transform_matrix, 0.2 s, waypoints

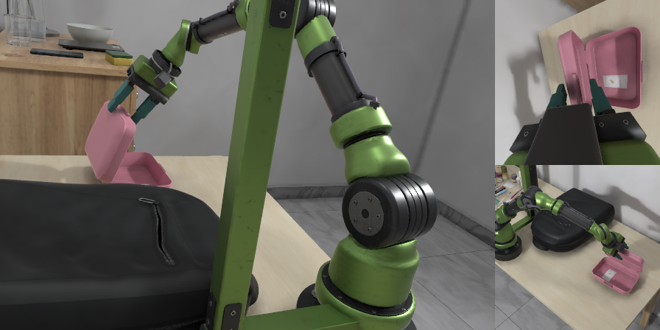R 555 258 175, 20 54 -81, 8 -84 -54, 47. Camera -362 371 423, 85 -39 -35, -37 -92 15
matrix: 0.975 0.083 0.204 0.555 -0.043 -0.837 0.545 0.258 0.217 -0.540 -0.813 0.175; gripper: 0.047

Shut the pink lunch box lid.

matrix: 0.983 0.077 0.167 0.558 -0.050 -0.761 0.647 0.231 0.177 -0.645 -0.744 0.165
